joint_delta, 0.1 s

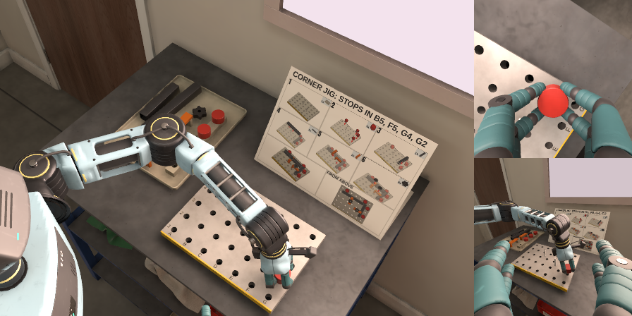R joints 21 36 7 126 -77 72 -117, 439 -130 321, 31 94 -15, 95 -32 -2, 112, tips 19 -66 131, 19 66 131, -19 66 131, -19 -66 131. L joints 89 21 -93 79 -99 78 -46, 567 49 77, 20 -6 -98, -27 -96 0, 18, tips 19 17 130, 19 -17 130, -19 -17 130, -19 17 130. Torso joints 680. Base. Camera 382 -401 1192, 10 58 -81, 99 -16 0

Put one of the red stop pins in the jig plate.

R500500500501500500500500 L496498498496501500497485t499486494i500522490m500521490r500479490
